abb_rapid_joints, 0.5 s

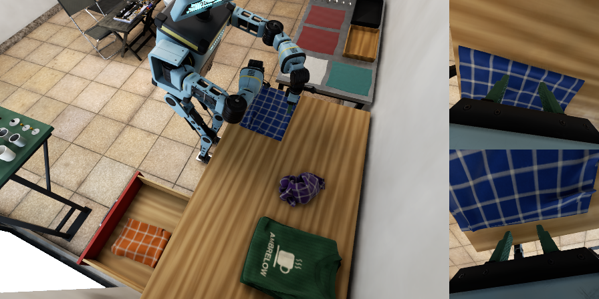R joints 102 18 -95 114 79 -87 98, 358 -18 873, -3 0 -100, -1 -100 0, 51. L joints 106 -3 -93 51 87 -82 53, 587 -23 879, 0 -1 -100, -1 -100 1, 62. Torso joints 436. Base. Camera 616 -915 1852, -24 45 -86, 92 38 -5
T_ROB_R: MoveAbsJ [102.1,18.0,-94.9,114.1,78.8,-86.5,97.6], vmax, fine, tool0;
T_ROB_R: g_MoveTo 50.7;
T_ROB_L: MoveAbsJ [106.0,-2.6,-93.4,50.7,86.6,-82.5,52.9], vmax, fine, tool0;
T_ROB_L: g_MoveTo 61.6;
Set_torso [436.2];
Set_base [0.0,0.0,0.0];

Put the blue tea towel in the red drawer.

T_ROB_R: MoveAbsJ [101.6,17.1,-94.8,113.6,78.4,-86.7,101.0], vmax, fine, tool0;
T_ROB_L: MoveAbsJ [105.6,-4.3,-93.5,48.6,86.4,-82.4,49.4], vmax, fine, tool0;
T_ROB_L: g_MoveTo 64.6;
